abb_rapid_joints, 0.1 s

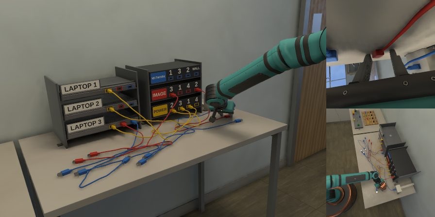R joints -13 7 114 -62 53 102, 764 -3 17, 47 -61 -64, 79 61 0, 39. Camera -329 789 471, 88 -37 -30, -40 -92 -5
MoveAbsJ [-12.6,6.9,114.0,-61.7,52.6,101.9], vmax, fine, tool0;
g_MoveTo 38.8;

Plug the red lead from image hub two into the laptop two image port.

MoveAbsJ [-12.6,6.9,114.0,-61.7,52.7,102.0], vmax, fine, tool0;
g_MoveTo 3.0;
